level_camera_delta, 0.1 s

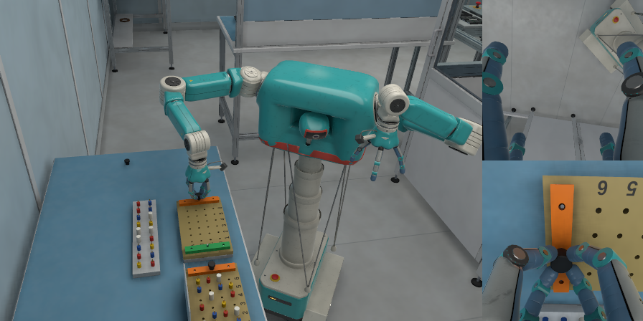R -114 975 1220, 0 100 1, -54 1 -84, 17, tips 0 -17 123, 15 0 123, 0 14 124, -16 0 123. L 433 743 1095, 0 100 0, -93 0 38, 126, tips 0 73 123, 73 0 123, 0 -73 123, -73 0 123. Base. Camera 1045, 2 56 83, 100 -4 0

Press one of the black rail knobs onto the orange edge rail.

R500506501500500500485t500507497i490500495m501490496r508500496 L500500500 B500500500
